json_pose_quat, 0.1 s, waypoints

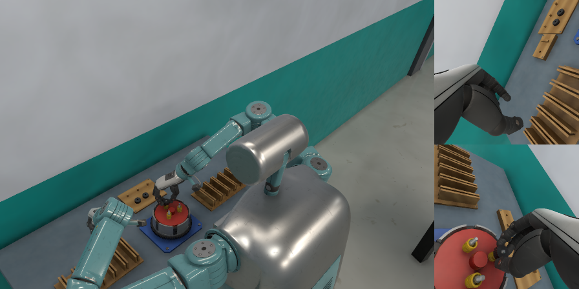R 462 32 120, 0 0 -100, 72 69 0, 14, tips 11 31 124, 25 61 125, 5 59 124. L 428 332 203, 7 26 -96, -97 25 0, 21, tips 15 -22 125, 15 -72 126, 6 -43 74. Base. Camera -261 653 1142, 50 -61 -62, -72 -69 9
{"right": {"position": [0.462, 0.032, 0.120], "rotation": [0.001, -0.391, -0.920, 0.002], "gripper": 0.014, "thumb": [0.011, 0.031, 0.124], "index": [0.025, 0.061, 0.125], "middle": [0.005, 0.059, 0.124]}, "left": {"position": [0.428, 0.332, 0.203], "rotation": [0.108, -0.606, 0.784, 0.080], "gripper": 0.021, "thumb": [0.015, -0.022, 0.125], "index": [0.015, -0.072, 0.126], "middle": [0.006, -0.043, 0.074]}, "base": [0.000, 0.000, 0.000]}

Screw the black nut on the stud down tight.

{"right": {"position": [0.462, 0.034, 0.120], "rotation": [0.001, -0.405, -0.915, 0.002], "gripper": 0.001, "thumb": [0.026, 0.060, 0.112], "index": [0.021, 0.045, 0.119], "middle": [0.006, 0.049, 0.118]}, "left": {"position": [0.429, 0.333, 0.203], "gripper": 0.020, "middle": [0.006, -0.044, 0.074]}}
